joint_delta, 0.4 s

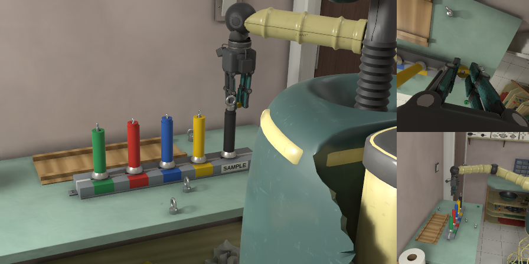R joints 100 40 86 85 97 93 45, 853 -211 164, 0 0 -100, 0 -100 0, 23. Torso joints 551. Base. Camera -543 507 709, 85 -37 -38, -39 -92 2

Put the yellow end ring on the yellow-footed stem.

R540468525528537545566477 T502 B500500500
